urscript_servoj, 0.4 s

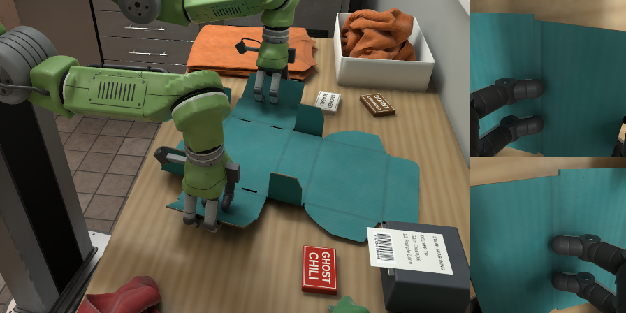R joints 4 -14 70 41 48 -118 -51, 510 -190 28, 1 14 -99, 3 99 14, 14, tips 18 -19 131, 18 11 131, -18 11 131, -18 -21 131. L joints 5 -3 47 58 55 -129 -49, 521 201 27, 0 -15 -99, 3 99 -15, 13, tips 18 18 131, 18 -11 131, -18 -11 131, -18 20 131. Torso joints 823. Base. Camera 709 -727 613, -22 75 -63, 96 28 0
servoj([0.0654, -0.2464, 1.2137, 0.7145, 0.8377, -2.0656, -0.8912]) # right
rq_move(226) # right
set_thumb([0.018, -0.019, 0.131]) # right
set_index([0.018, 0.011, 0.131]) # right
set_middle([-0.018, 0.011, 0.131]) # right
set_ring([-0.018, -0.021, 0.131]) # right
servoj([0.0912, -0.0504, 0.8208, 1.0201, 0.9637, -2.2587, -0.8480]) # left
rq_move(228) # left
set_thumb([0.018, 0.018, 0.131]) # left
set_index([0.018, -0.011, 0.131]) # left
set_middle([-0.018, -0.011, 0.131]) # left
set_ring([-0.018, 0.020, 0.131]) # left
set_torso([0.823])
set_base([0.000, 0.000, 0.0000])

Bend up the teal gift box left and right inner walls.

servoj([0.0420, -0.2524, 1.2453, 0.7084, 0.8385, -2.0983, -0.8484]) # right
rq_move(245) # right
set_thumb([0.018, -0.015, 0.129]) # right
set_index([0.018, 0.004, 0.127]) # right
set_middle([-0.018, 0.004, 0.127]) # right
set_ring([-0.018, -0.015, 0.128]) # right
servoj([0.0681, -0.0590, 0.8542, 1.0169, 0.9673, -2.2939, -0.8031]) # left
rq_move(244) # left
set_thumb([0.018, 0.014, 0.129]) # left
set_index([0.018, -0.005, 0.128]) # left
set_middle([-0.018, -0.005, 0.128]) # left
set_ring([-0.018, 0.015, 0.129]) # left
set_base([0.000, 0.000, 0.0001])
